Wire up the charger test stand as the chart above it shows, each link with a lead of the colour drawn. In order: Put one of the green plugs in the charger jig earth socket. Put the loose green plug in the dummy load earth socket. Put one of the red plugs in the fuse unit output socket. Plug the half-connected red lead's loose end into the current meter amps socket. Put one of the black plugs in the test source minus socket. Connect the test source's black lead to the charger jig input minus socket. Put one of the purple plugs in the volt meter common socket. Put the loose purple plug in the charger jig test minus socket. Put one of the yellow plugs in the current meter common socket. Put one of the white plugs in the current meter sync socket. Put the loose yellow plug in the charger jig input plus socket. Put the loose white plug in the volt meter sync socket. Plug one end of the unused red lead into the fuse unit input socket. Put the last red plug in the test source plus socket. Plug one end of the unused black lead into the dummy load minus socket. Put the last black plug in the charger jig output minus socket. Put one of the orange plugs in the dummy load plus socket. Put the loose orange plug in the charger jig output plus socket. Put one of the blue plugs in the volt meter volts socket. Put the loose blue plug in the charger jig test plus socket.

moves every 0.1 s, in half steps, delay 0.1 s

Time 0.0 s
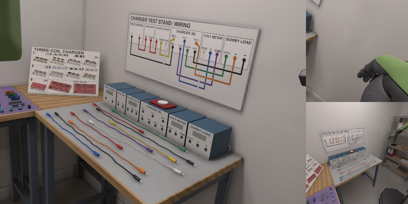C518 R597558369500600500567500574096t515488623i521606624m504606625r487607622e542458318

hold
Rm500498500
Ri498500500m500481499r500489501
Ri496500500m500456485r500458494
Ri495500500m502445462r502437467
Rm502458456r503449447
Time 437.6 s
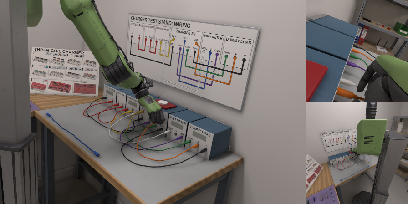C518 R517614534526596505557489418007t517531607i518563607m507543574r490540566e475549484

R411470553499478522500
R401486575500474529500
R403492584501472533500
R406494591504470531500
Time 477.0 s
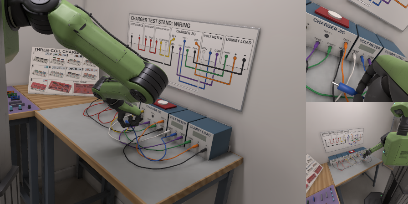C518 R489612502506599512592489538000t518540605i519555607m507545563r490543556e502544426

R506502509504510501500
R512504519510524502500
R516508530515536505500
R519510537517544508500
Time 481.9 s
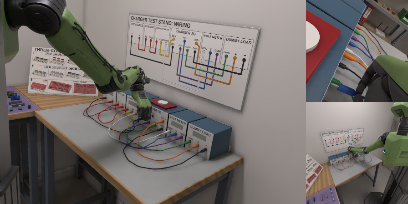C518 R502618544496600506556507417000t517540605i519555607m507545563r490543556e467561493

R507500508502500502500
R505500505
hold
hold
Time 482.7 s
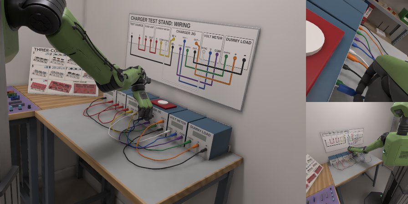C518 R502619544495600505556507417000t517540605i519555607m507545563r490543556e467560494

R498498500498506502500
R502500502
R505500503
R507498506500500502500
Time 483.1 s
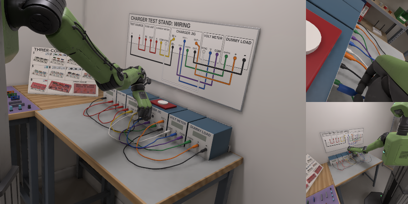C518 R502619544494600504553506415000t517540605i519555607m507545563r490543556e466559495

R507498506502500502500
R505500505
hold
hold
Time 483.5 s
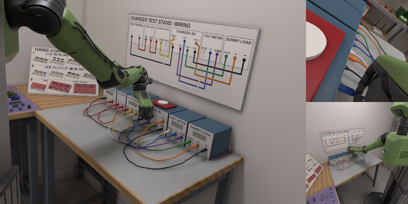C518 R503618545493600504552507415000t517540605i519555607m507545563r490543556e467557497

hold
R509498508504500499500
R516498513509500496500
R517496516509502494500
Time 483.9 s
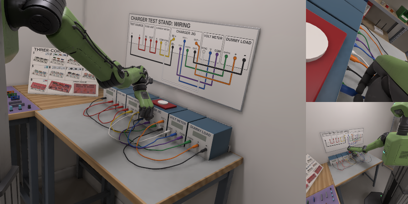C518 R504618547494600507553509415000t517540605i519556607m507545563r490543556e467557497

R517498516509502496500
R519496516
R519498516504500501500
R519496516504500501500
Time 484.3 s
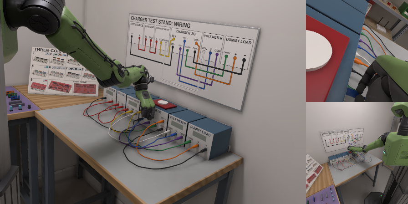C518 R506618548496599511552511415000t514541605i519556608m507545563r490543556e467556498

R519496516504500501500
R516496513
R512496511
R505498505500498498500
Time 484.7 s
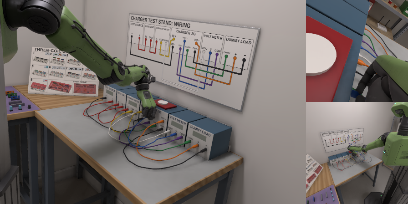C518 R507618549495599512551512415000t513541605i518557608m507545563r490543556e467554499

R498500498498498498500
R496500497
hold
R500498500500500500500
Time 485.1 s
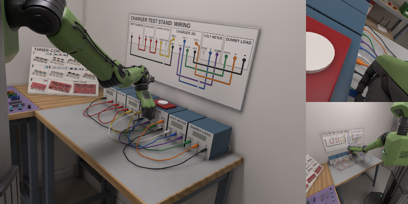C518 R506618548496599511552511415000t515540605i519556607m507545563r490543556e467557497

hold
Rt503506497i502493497
Rt503503498i501496498m500499502r500499502
Rt502497500i500502499m500499506r500497506
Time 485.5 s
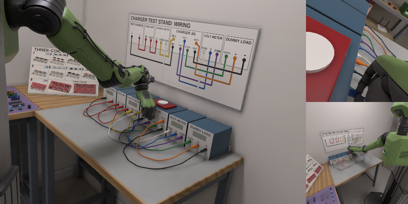C518 R506618548496599511552511415000t516540606i520556608m507545563r490543556e467557497

Rt501492501i498506500m500497509r500498506
Rt502491502i499506501m500499508r500499506
Rt502492502i499505501m500500506r500499505
R498498500t501497500i500502500m500501502
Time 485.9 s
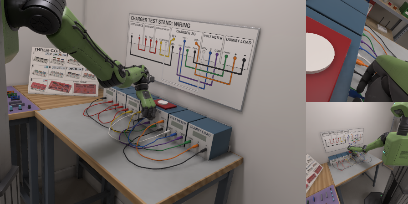C518 R507618549497599511552511415006t518532607i518562608m507543573r490540564e468556497

R495480497493502505500m500501501
R489462496485504511500t500501500r500500501
R474460505483506521500
R454474515485508525500
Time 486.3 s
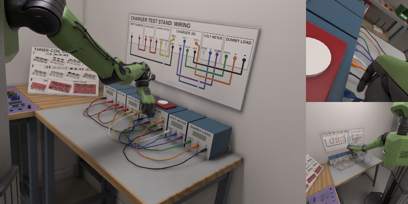C518 R504612548489599504549509413007t518531607i518563608m507543574r490540566e467552501

R427486526488504526500
R412494533491500523500
R409498536496496518500
R419500534500494512500
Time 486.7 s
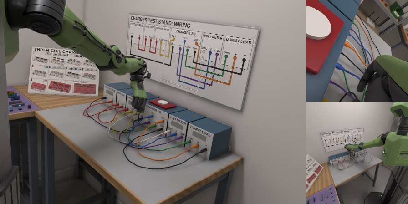C518 R487611554473596498547511412007t518532607i518563608m507543574r490540566e460542512

R451502520
R482502508
hold
hold
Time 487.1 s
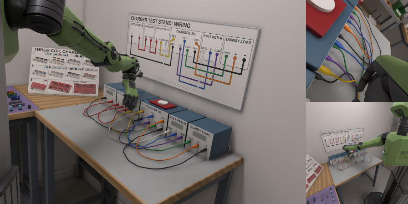C518 R481611557471596498548513413007t518532607i518563608m507543574r490540566e456541514

R464500517502496502500t499495500i499504500
R424500533503494505500t499487501i498513500
R393498545505492507500t497483506i497520508
R384496545507492506500t497482512i498521514
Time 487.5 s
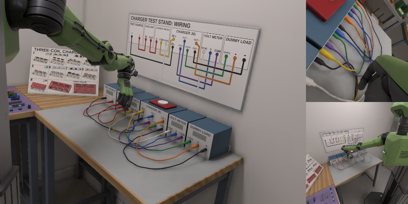C518 R468611562468595499551516415024t517521609i516575610m507544574r490540566e450540517

R381494543507492506500t498485512
R381488541507494504500t499491508
R383478541510498502500t498496503
R384470539508500502500t500499501
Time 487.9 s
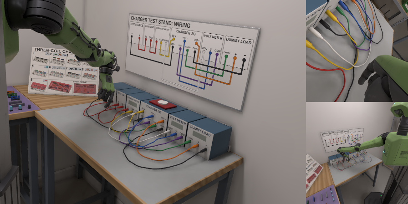C518 R444608571466594503554522418045t514506621i515589622m507544574r490540566e437539520

R386458538508504500500
R389448534509510498500
R392444529508514493500
R395442523508518493500
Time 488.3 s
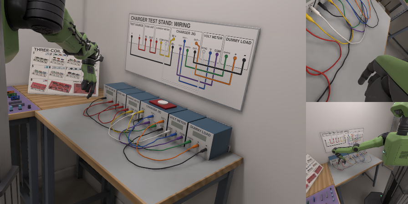C518 R421599578468594510549526417045t514506621i515588622m507544574r490540566e424533523

R403448517508516493500
R412456510508514493500
R427466505505512495500
R445478501505510497500
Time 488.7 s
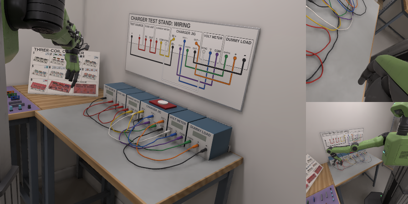C518 R402589581474595518541528413045t514506621i515588622m507544574r490540566e413526524

R467488499502506498500
hold
hold
hold
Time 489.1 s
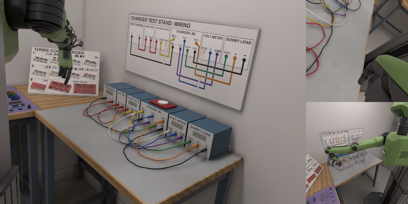C518 R398588581475595520539529413045t514506621i515588622m507544574r490540566e411526523

hold
hold
hold
hold
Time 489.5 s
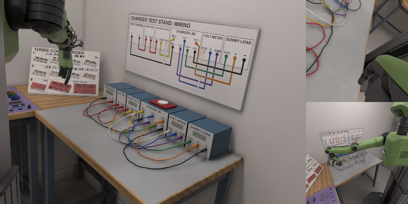C518 R398588581475595520539529413045t514506621i515588622m507544574r490540566e411526523

hold
hold
hold
hold
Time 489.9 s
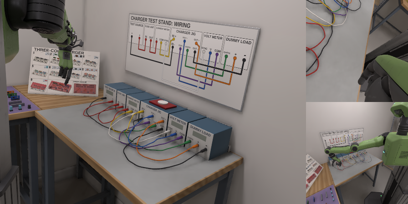C518 R398588581475595520539529413045t514506621i515588622m507544574r490540566e411526523

hold
hold
hold
hold
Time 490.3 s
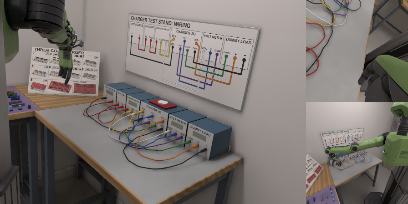C518 R398588581475595520539529413045t514506621i515588622m507544574r490540566e411526523

done
